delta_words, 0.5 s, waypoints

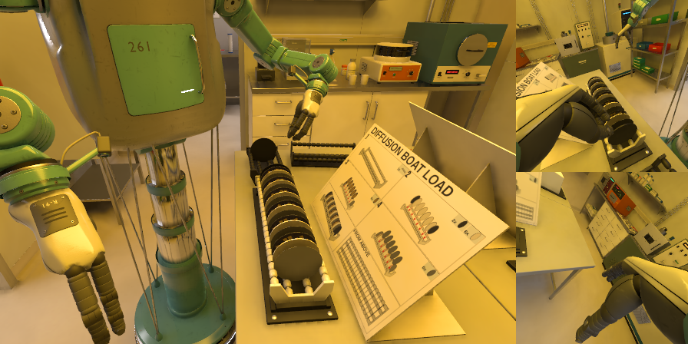R -198 305 226, 0 100 0, 64 0 -77, 96, tips 15 -12 123, 21 106 124, 4 106 125. L 103 305 767, -48 87 -5, -9 1 100, 8, tips 15 -35 124, 21 -58 125, 4 -58 125. Base. Camera 517, 0 50 87, 100 -1 0

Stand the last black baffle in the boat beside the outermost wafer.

R right 0 tipaway 0 L left 6 down 70 away 193 tipnear 5 ccw 4 tipleft 15 close 1t500500500i500500500 B500500500
